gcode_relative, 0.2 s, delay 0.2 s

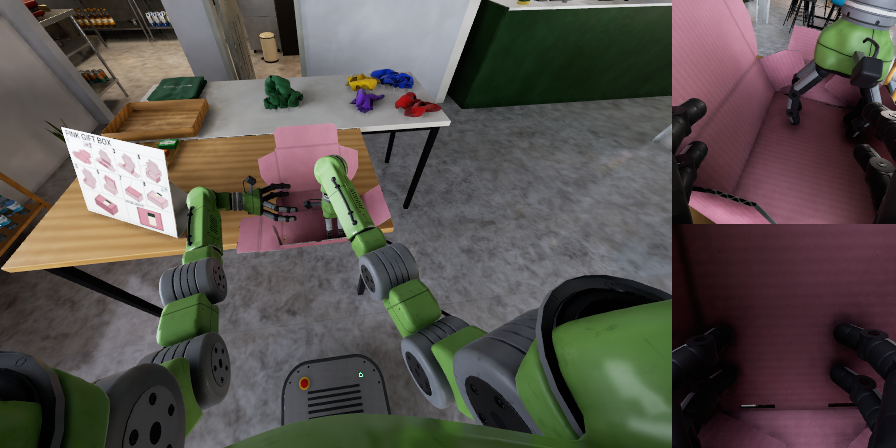R 581 -56 818, 0 -1 -100, 100 3 0, 75, tips 18 -46 146, 18 45 147, -18 45 147, -18 -47 147. L 637 86 902, 14 -95 -28, -97 -19 14, 116, tips 19 66 147, 18 -66 147, -18 -70 146, -18 66 147. Base. Camera 101 -8 1472, 59 -7 -80, -12 -99 0

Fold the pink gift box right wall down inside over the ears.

T1 G91 G1 X0.0 Y0.0 Z0.0 A0.0 B0.0 C0.0 S82.9
T1 M100 (index) 0.0 0.1 1.0
T2 G91 G1 X-19.4 Y2.5 Z0.8 A-4.2 B-0.5 C-1.9 S116.4
T2 M100 (middle) 0.0 3.2 0.0
